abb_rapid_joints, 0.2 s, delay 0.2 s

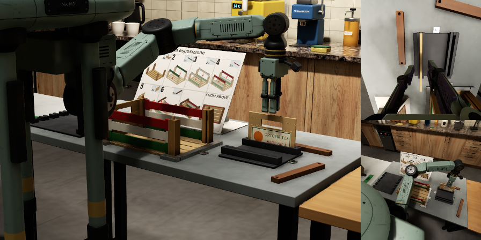R joints -13 111 87 83 69 96 18, 704 -288 137, 0 0 -100, -100 -1 0, 32. Torso joints 590. Base. Camera -872 -1167 522, 77 60 -24, 62 -79 1
MoveAbsJ [-12.9,111.5,86.6,82.7,69.0,95.8,17.8], vmax, fine, tool0;
g_MoveTo 32.0;
Set_torso [589.9];
Set_base [0.0,0.0,0.0];

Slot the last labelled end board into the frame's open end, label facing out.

MoveAbsJ [-13.4,109.8,88.1,85.0,70.6,93.4,16.3], vmax, fine, tool0;
